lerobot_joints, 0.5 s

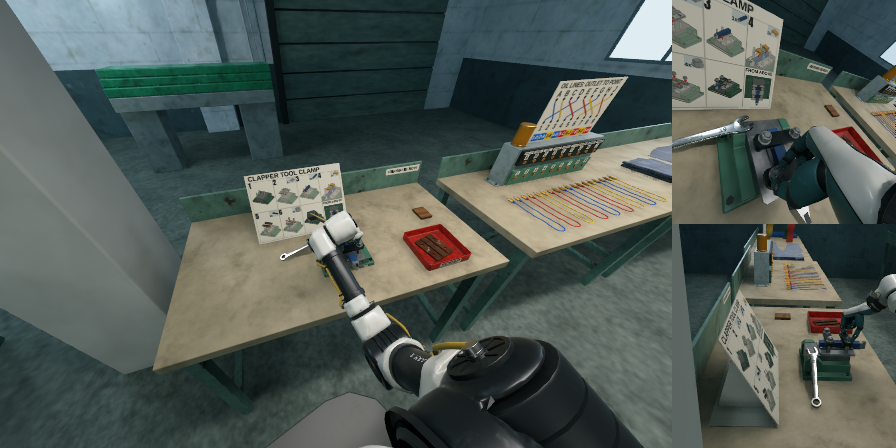R joints 21 10 94 -16 -87 57, 526 -366 989, 14 9 -99, 52 -85 0, 7, tips 15 31 124, 16 60 126, 7 45 63, -10 43 56, -22 42 51. Torso joints 456. Base. Camera 63 -49 1568, 65 -41 -65, -53 -85 0
{"j1.pos": 21.0, "j2.pos": 10.3, "j3.pos": 93.7, "j4.pos": -16.3, "j5.pos": -87.2, "j6.pos": 57.2, "grip.pos": 7, "thumb_x.pos": 14.9, "thumb_y.pos": 30.5, "thumb_z.pos": 124.4, "index_x.pos": 15.6, "index_y.pos": 60.3, "index_z.pos": 126.0, "middle_x.pos": 6.7, "middle_y.pos": 44.7, "middle_z.pos": 62.8, "ring_x.pos": -10.3, "ring_y.pos": 42.6, "ring_z.pos": 56.0, "little_x.pos": -21.9, "little_y.pos": 41.9, "little_z.pos": 50.8, "t1.pos": 456.1, "forward.pos": 0.0, "left.pos": 0.0, "turn_left.pos": 0.0}

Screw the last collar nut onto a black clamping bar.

{"j1.pos": 21.0, "j2.pos": 10.3, "j3.pos": 93.6, "j4.pos": -16.3, "j5.pos": -87.1, "j6.pos": 57.2, "grip.pos": 20, "thumb_x.pos": 14.8, "thumb_y.pos": 23.0, "thumb_z.pos": 124.4, "index_x.pos": 15.0, "index_y.pos": 69.8, "index_z.pos": 125.9, "middle_x.pos": 6.7, "middle_y.pos": 42.9, "middle_z.pos": 70.0, "ring_x.pos": -10.1, "ring_y.pos": 40.5, "ring_z.pos": 62.0, "little_x.pos": -21.4, "little_y.pos": 40.0, "little_z.pos": 55.7, "t1.pos": 456.0, "forward.pos": 0.0, "left.pos": 0.1, "turn_left.pos": 0.0}
